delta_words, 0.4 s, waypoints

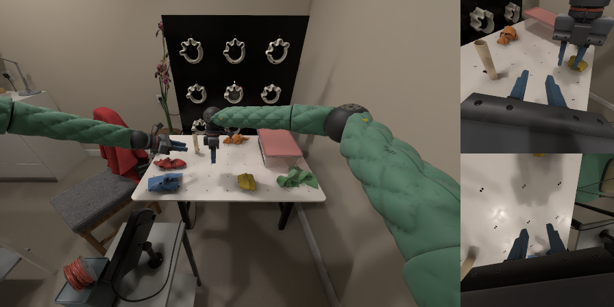R -83 517 647, -3 97 -24, 16 -24 -96, 36. L -229 475 690, 83 42 36, 40 0 -92, 34. Base. Head 2 36. Camera 636, 0 60 80, 100 0 0

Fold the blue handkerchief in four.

R left 7 up 2 away 1 tipaway 2 cw 2 tipleft 1 L left 1 up 1 near 1 tipaway 0 B500500501 E500500
